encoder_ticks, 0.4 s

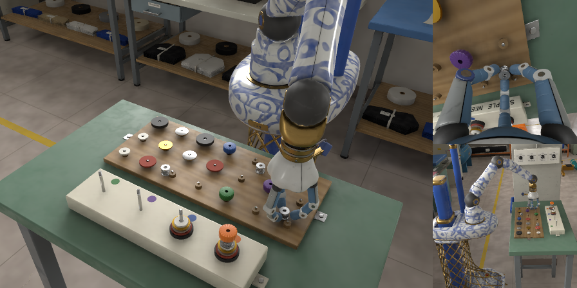R joints -42 41 -21 90 17 52 -26, 520 231 910, 0 -1 -100, 76 65 0, 22, tips 0 -19 145, 16 9 145, -16 9 145. Torso joints 541. Base. Camera 1065 374 1498, -69 -38 -62, -50 87 2
1574,2517,1805,3072,2241,2641,1753,22,0,-19,145,16,9,145,-16,9,145,541,0,0,2048

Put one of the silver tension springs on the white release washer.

1574,2517,1805,3072,2241,2641,1753,2,0,-13,147,11,7,146,-12,7,146,541,0,0,2048
